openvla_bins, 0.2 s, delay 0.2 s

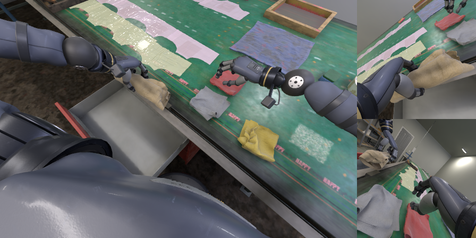R 166 -151 545, -42 7 90, -63 -74 -24, 21, tips 15 29 124, 23 65 125, 6 65 125, -10 40 66, -21 39 60. L -152 -138 556, 10 48 87, -56 75 -35, 42, tips 15 -16 124, 24 -73 125, 6 -73 126, -10 -43 56, -22 -42 51. Base. Head 22 62. Camera 1347, 0 -47 -88

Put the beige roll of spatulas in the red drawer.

128 128 128 128 128 128 55 128 128 128 128 128 128 128 128 128 128 128 128 128 128 128 109 141 125 129 133 135 74 128 128 128 128 128 128 128 128 128 128 128 128 128 128 128 128 128 128 128 128
